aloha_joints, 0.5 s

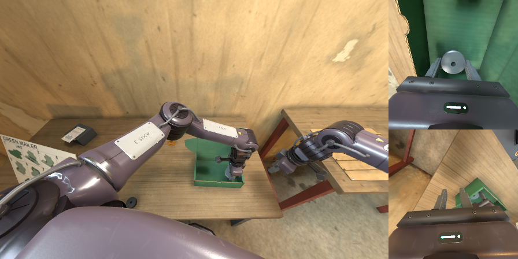R joints 95 54 -108 102 -64 3 75, 498 -220 162, 9 18 -98, -89 46 0, 30. L joints 81 -6 -115 63 -64 2 88, 474 -59 37, -1 0 -100, 96 29 0, 57. Torso joints 783. Base. Head 20 48. Camera 132 24 712, 63 23 -75, 34 -94 0
[1.405, -0.099, -2.011, 1.099, -1.119, 0.038, 1.540, 0.52, 1.650, 0.941, -1.880, 1.775, -1.125, 0.046, 1.309, 0.28, 0.783, 0.000, 0.000, 0.000, 0.348, 0.837]

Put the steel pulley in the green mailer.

[1.364, -0.119, -2.033, 1.049, -1.091, 0.024, 1.519, 0.65, 1.650, 0.941, -1.880, 1.773, -1.124, 0.047, 1.307, 0.28, 0.783, 0.000, 0.000, 0.000, 0.347, 0.838]
